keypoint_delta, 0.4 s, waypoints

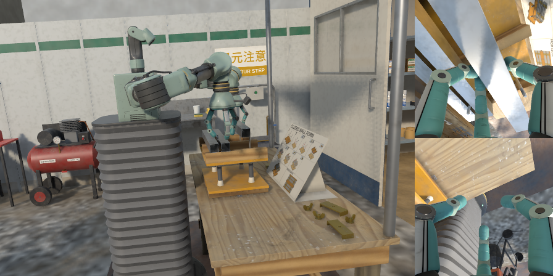R 45 224 1115, 1 100 0, -76 0 -65, 60, tips 0 -38 146, 32 19 147, -33 19 146. L 115 269 1548, 0 100 2, 99 -1 16, 27, tips 0 41 147, 12 -8 143, -3 -9 143. Base. Camera 537, -1 21 98, 100 7 0

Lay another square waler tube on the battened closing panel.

R500500500496500497503500503t500500500i500500500m500500500 L505550500484500498514500503t500469489i500517495m501523492 B500500500
